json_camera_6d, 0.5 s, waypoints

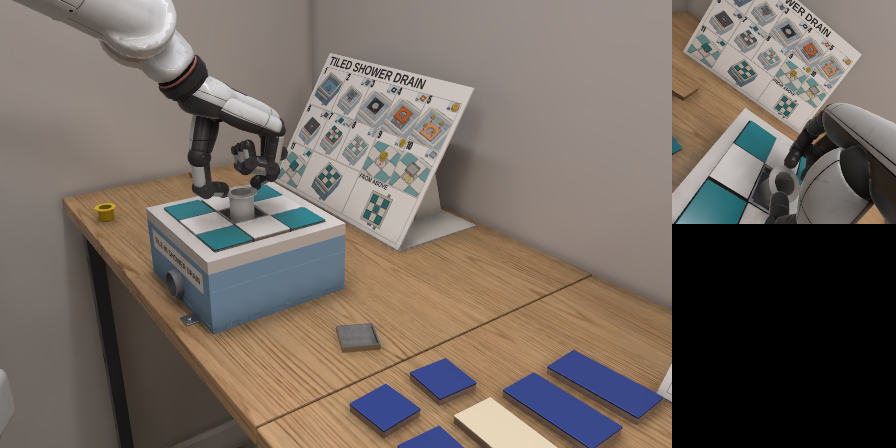R -141 -44 949, -1 90 43, 81 -24 53, 20, tips 24 38 154, 24 95 157, 9 63 96, -14 58 85, -30 57 77. Base. Camera 492, 1 -91 -41
{"arm": {"position": [-0.141, -0.044, 0.949], "rotation": [-0.580, -0.354, 0.734, 0.814, -0.245, 0.526], "gripper": 0.020, "thumb": [0.024, 0.038, 0.154], "index": [0.024, 0.095, 0.157], "middle": [0.009, 0.063, 0.096], "ring": [-0.014, 0.058, 0.085], "little": [-0.030, 0.057, 0.077]}, "base": [0.000, 0.000, 0.000]}

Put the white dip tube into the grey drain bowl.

{"arm": {"position": [-0.142, -0.018, 0.961], "rotation": [-0.579, -0.355, 0.734, 0.815, -0.247, 0.524], "gripper": 0.018, "thumb": [0.024, 0.039, 0.154], "index": [0.024, 0.093, 0.156], "middle": [0.009, 0.063, 0.096], "ring": [-0.014, 0.059, 0.085], "little": [-0.029, 0.057, 0.077]}, "base": [0.000, 0.000, 0.000]}
